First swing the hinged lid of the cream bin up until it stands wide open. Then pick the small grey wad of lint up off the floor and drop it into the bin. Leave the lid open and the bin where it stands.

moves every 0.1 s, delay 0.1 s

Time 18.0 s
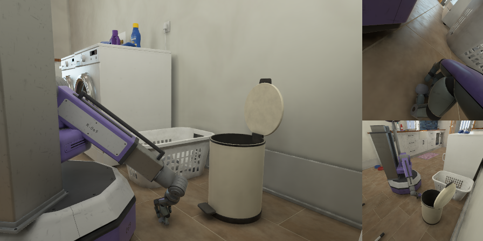C508 R480646496499600500450499586014t517526604i517573604m507536587r491531578l482532570e478580472

hold
Rt500502500
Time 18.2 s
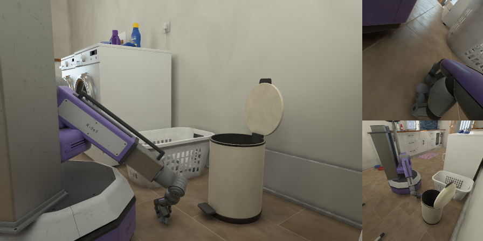C508 R480646496499600500450499586012t517527604i517573605m507536587r491531578l482532570e478580472

hold
Rt500502500i500496501
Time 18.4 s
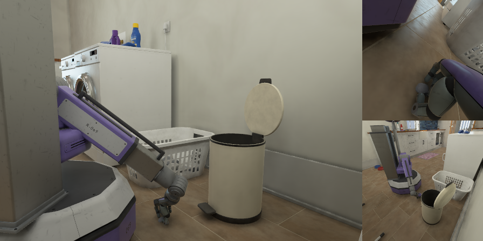C508 R480646496499600500450499586011t517528604i517573605m507536587r491531578l482532570e478580472

Ri500500501
Rt500502500
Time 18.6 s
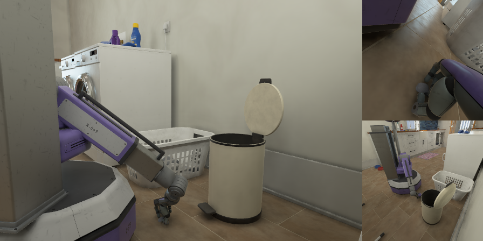C508 R480645496499600500450499586010t517529604i517573605m507536587r491531578l482532570e478580472

hold
Ri500500501
Ri500500501
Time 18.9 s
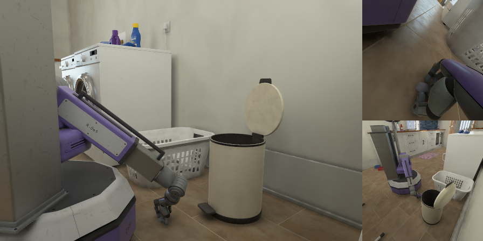C508 R480646496499600500450499586009t517530604i517574605m507536587r491531578l482532570e478580472

hold
Rt501498500i500501501
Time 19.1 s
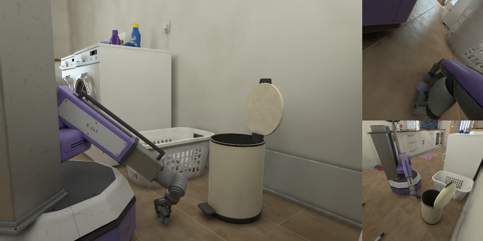C508 R480646496499600500450499586009t517531604i517574604m507536587r491531578l482532570e478580472

Rt500499499i500498500m500500499r500500499l501500500
Rt501501498i501495499m500499496r500499496l501500497
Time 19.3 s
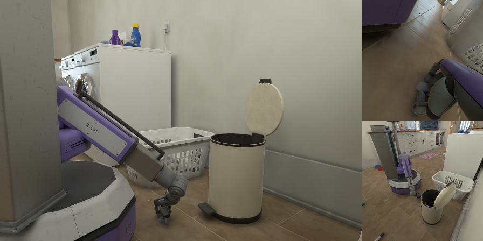C508 R480646496499600500450499586010t517530604i517574604m507536587r491531578l482532570e478580472

Rt500504498i501493499m500498496l502499496
Rm500498496r500499496
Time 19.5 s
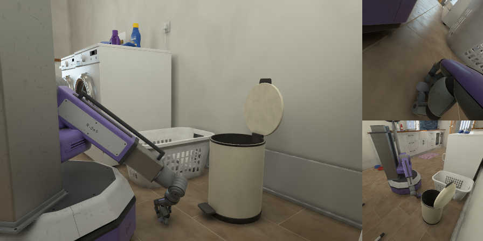C508 R480646496499600500450499586009t518530603i517574604m507535585r491531577l482532569e478580472

Rm500498496r500499496l502500496
Rm500498496r500499496l502500496
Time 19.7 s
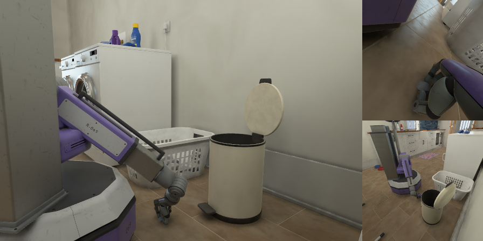C508 R480646496499600500450499586004t518533602i517571603m507534582r492530575l483531566e478580472

Rm500499496r500499496l501499496
Rt500501500i500495500m500499496r500499496l501499496
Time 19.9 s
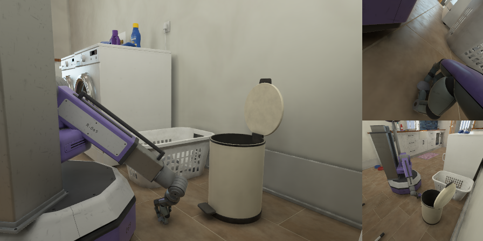C508 R480646496499600500450500586003t518534602i517571603m507533580r492530573l484531563e478580472

R501500499m500499496r500499496l500499496
R501494499500501499500i500496500m500499496r500499496
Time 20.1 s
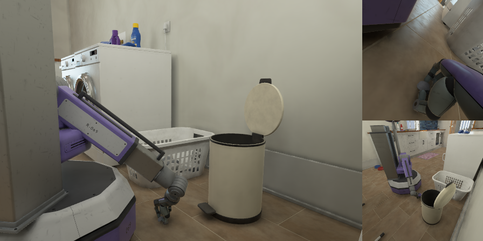C508 R480646496499600500450500587002t518534602i517570604m507532577r492529570l484530561e478580472

R502484499500503500500m500499496r500499496l500501498
R505468501501506500500m500500497r500500496
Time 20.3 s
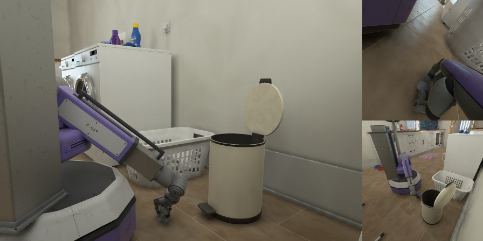C508 R480644496500600500451500587002t518533603i518568604m507532575r492529568l483530559e478579472

R508455503501509500500i500499500m500501499r500501498l500501501
R511449505501510500500t500501500
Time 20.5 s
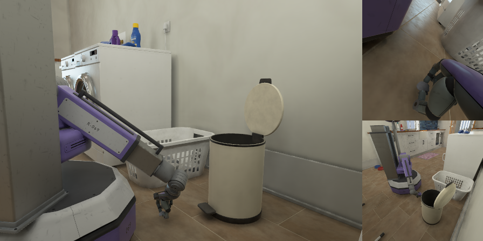C508 R482637496500600501455499589001t518533603i518568604m507532573r492528567l483531558e478574471

R514447506501510501500m500501502l501500503
R517448507502510501500m500501503r500501500l501500503
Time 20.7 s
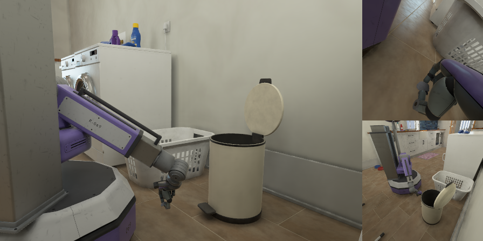C508 R484626497500600501462499592002t517534603i518568604m507532573r492529567l483531559e477565471

R518448508502510500500r500500501l501500503
R518448508501510500500m500501502l500500503
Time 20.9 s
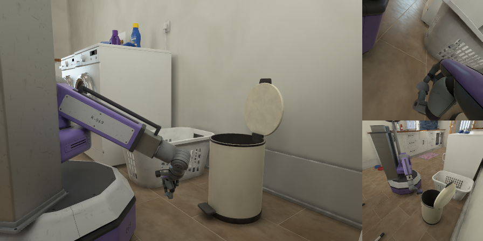C508 R488615499499600503469497595002t517534603i518568604m507533575r492530568l483531560e478556471

R518449509501510501500i500499500m500500502
R520449509502510501500r499500500l500501503
